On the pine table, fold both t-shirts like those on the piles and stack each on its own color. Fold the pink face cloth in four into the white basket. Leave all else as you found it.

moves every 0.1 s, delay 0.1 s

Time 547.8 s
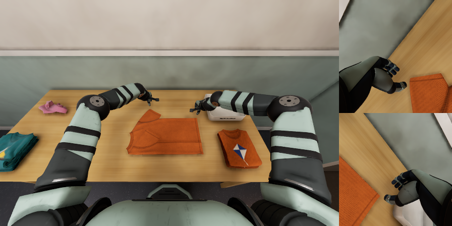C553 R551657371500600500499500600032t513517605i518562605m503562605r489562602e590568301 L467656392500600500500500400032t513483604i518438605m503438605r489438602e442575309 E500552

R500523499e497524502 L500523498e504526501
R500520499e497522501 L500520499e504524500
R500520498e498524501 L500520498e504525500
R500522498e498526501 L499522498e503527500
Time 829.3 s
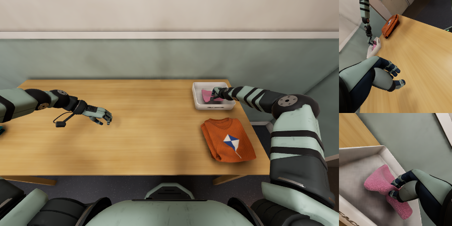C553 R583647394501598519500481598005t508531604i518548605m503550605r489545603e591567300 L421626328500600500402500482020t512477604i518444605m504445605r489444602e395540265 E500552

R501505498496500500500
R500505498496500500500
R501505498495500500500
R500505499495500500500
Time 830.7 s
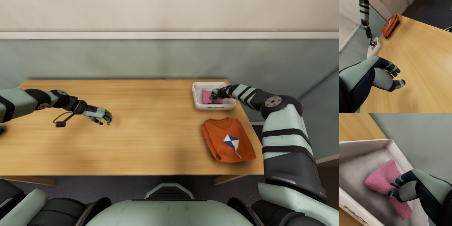C553 R582651394501600508500492600007t509530604i518549605m503551605r489548603e586570303 L421626328500600500402500482020t512477604i518444605m504445605r489444602e395540265 E500552

R501500499499500500500t504486500i500514500m500512500r500517500
Rt504485501i500514500m500512500r501512499
R501499499499500500500i500509500m500506500
R501499499498500501500t500497500i500503500
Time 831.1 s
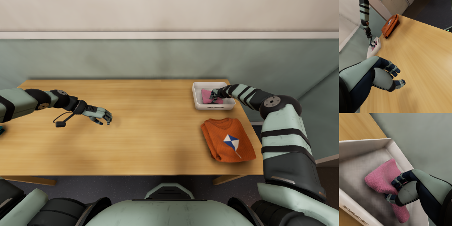C553 R583651394501600507500493600034t513516605i518563605m503563605r490561602e586571303 L421626328500600500402500482020t512477604i518444605m504445605r489444602e395540265 E500552

Ri500499500r500501500
R500499499499500500500
R500499499499500500500
hold
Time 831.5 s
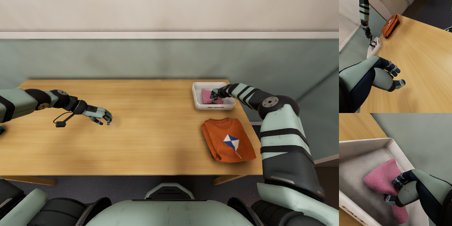C553 R583651394500600504500496600034t513516604i518562605m503563605r490562602e585571303 L421626328500600500402500482020t512477604i518444605m504445605r489444602e395540265 E500552

hold
hold
R500497498499500500500
R500494497
R500489497
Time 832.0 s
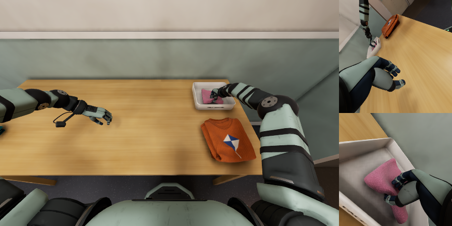C553 R582650394500600503500497600034t513516604i518562605m503563605r490562602e585570303 L421626328500600500402500482020t512477604i518444605m504445605r489444602e395540265 E500552

R501486496
R500483496
R501482496
R501482496
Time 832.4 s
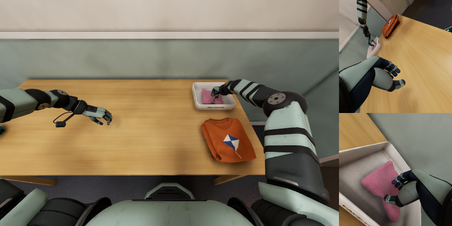C553 R582644393500600504500496600034t513516604i518562605m503563605r490562602e586565302 L421626328500600500402500482020t512477604i518444605m504445605r489444602e395540265 E500552

R501481497
R500481498501500500500
R500482497
R500482496e504493496
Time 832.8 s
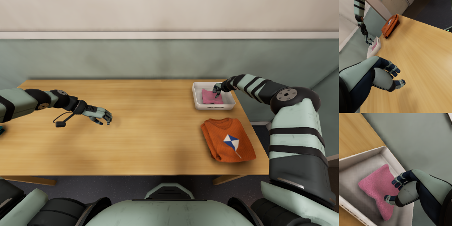C553 R583635392500600504500496600034t513516604i518562605m503563605r490562602e587560300 L421626328500600500402500482020t512477604i518444605m504445605r489444602e395540265 E500552

R500482496501499500500
R500483495
R500483495501499500500
R499483493501498500500
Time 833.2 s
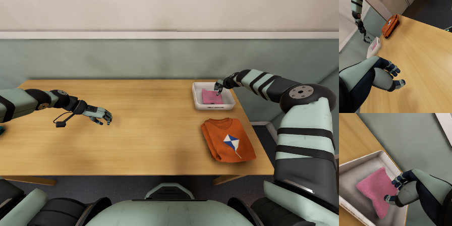C553 R582630391500600505499495600034t513516604i518562605m503563605r490562602e590556298 L421626328500600500402500482020t512477604i518444605m504445605r489444602e395540265 E500552

R499483492
R499484492501498500500
R498484491
R497484490500498500500
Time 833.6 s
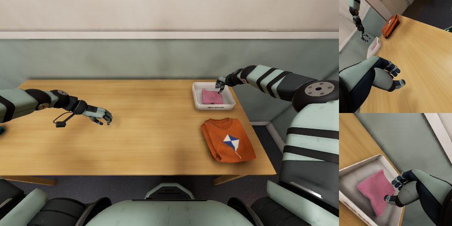C553 R581622388500600507496493600034t513516604i518562605m503563605r490562602e592551294 L421626328500600500402500482020t512477604i518444605m504445605r489444602e395540265 E500552

R497484489500498500500
R497485488501498500500
R496485488501498500500
R496486488501498500500
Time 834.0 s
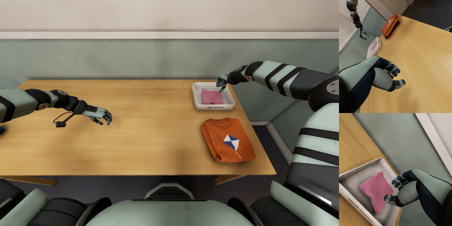C553 R580617384500600508493492599034t513516604i518562605m503563605r490562602e595545290 L421626328500600500402500482020t512477604i518444605m504445605r489444602e395540266 E500552

R497487488
R498490490500499500500
R498493493500499500500
hold
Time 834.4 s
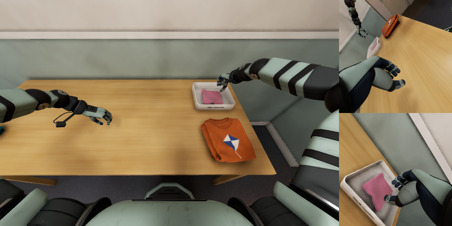C553 R579613380500600508491492599034t513516604i518562605m503563605r490562602e596542287 L421626328500600500402500482020t512477604i518444605m504445605r489444602e395540266 E500552

hold
hold
R501498495t500496500i500505500m500504500r500505500 L501498498500499500500t500504500i500496500m500496500r500496500
R502496491500499500500t500492500i500508500m500508500r500508500 L501496498500497500500t500508500i500493500m500492500r500493500
R503494485499497500500t500489500i500511500m500510500r500511500 L502494498500495500500t500510500i500490500m500489500r500490500
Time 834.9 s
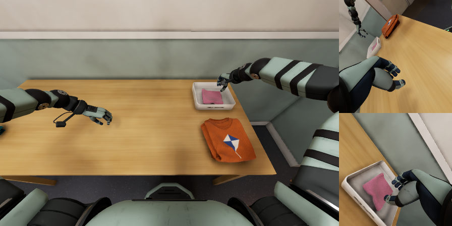C553 R579612379500600508491492599040t513513604i518566605m503566605r490566602e597541285 L421626328500600500402500480026t512480605i518441605m504441605r489440602e395540265 E500552

R504493480499496500500t500488500i500511500m500511500r500511500 L503492497500494500500t500511500i500489500m500489500r500489500
R504493477499496500500t500488500i500511500m500511500r500511500 L503490497500493500500t500512500i500489500m500489500r500489500
R505492476499496500500t500488500i500511500m500511500r500511500 L503489497500492500500t500512500i500489500m500489500r500489500
R505491475499496500500t500491500m500510500r500509500 L503489498500491500500t500512500i500489500m500489500r500489500
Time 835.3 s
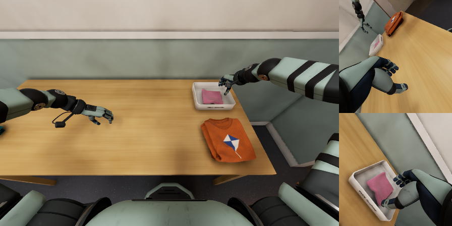C553 R580609370499600507485493599069t513499604i518580605m503580605r490580602e602539278 L422622328500600500404500471053t512493605i518428605m504428605r489427603e393539261 E500552

R505492475498496500500i500506500m500506500r500506500 L503490498500491500500t500512500i500489500m500488500r500489500
R504492475498496500500t500498500 L503490497501492500500t500510499i500491500m500490500r500490499
R504492475498496499500 L502490497501492500500t500506500i500494500
R505491475499495499500 L503489497500491500500
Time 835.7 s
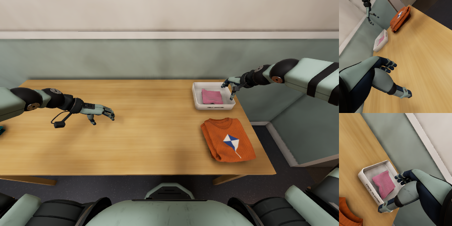C553 R582606362499600505480495598080t512493604i518586605m503585605r490586602e607536270 L423619327500600500408500461077t512505604i518416605m504416605r489416602e392537256 E500552

R505491475499495500500e513501481 L503489497500491500500
R505492475498496500500e513503481 L503489498500492500500
R504492475498496500500e511502482 L504490498500492500500
R504492476498496500500 L504492499500492501500e521475501
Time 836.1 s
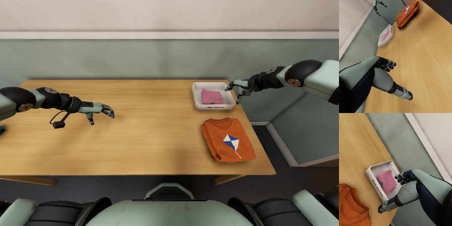C553 R584603350499600502473497596080t512493604i518586605m503585605r490586602e613537261 L425614327500600500415500448080t512507604i518414605m504414605r489414602e392536252 E500552

R505492476499496500500 L503491497500492500500e541457509
R506492477499496499500 L503488497500492500500e538464507
R505493479499496499500e509505485 L504489497500492500500e521481501
R502495483498497500500e508508490 L501493498500494500500e511491499
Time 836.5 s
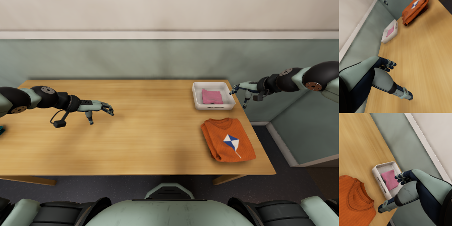C553 R585600342500600501468499595080t512493604i518586605m503585605r490586602e617539253 L425610326500600500420499440080t512507604i518414605m504414605r489414602e405523253 E500552

R500495488499498500500e506508494 L500496498500497499500e509493501
R500497494 L500498499
L500499500500499500500
hold
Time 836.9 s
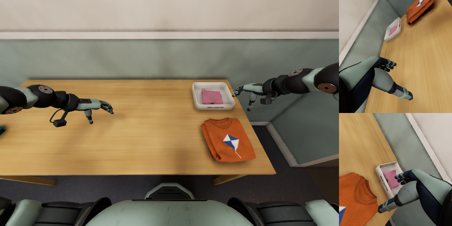C553 R586599338500600500466500594080t512493604i518586605m503585605r490586602e619541251 L426609326500600500423500436080t512507604i518414605m504414605r489414602e407521254 E500552

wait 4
L499500499
R499500499
hold
hold
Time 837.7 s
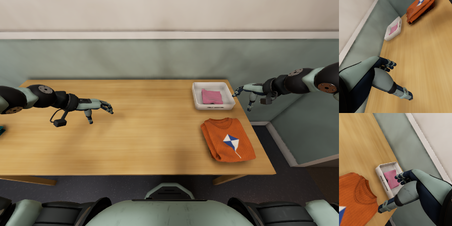C553 R586599338500600500466500594080t512493604i518586605m503585605r490586602e619541251 L426609326500600500424500436080t512507604i518414605m504414605r489414602e407521254 E500552

hold
hold
hold
hold
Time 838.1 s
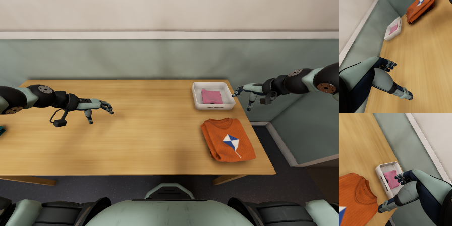C553 R586599338500600500466500594080t512493604i518586605m503585605r490586602e619541251 L426609326500600500424500436080t512507604i518414605m504414605r489414602e407521254 E500552

hold
hold
hold
hold
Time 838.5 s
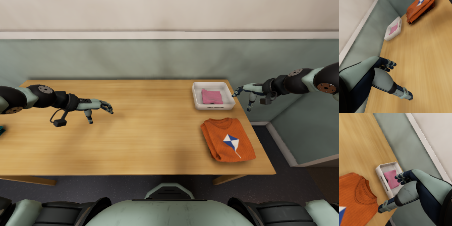C553 R586599338500600500466500594080t512493604i518586605m503585605r490586602e619541251 L426609326500600500424500436080t512507604i518414605m504414605r489414602e407521254 E500552

done
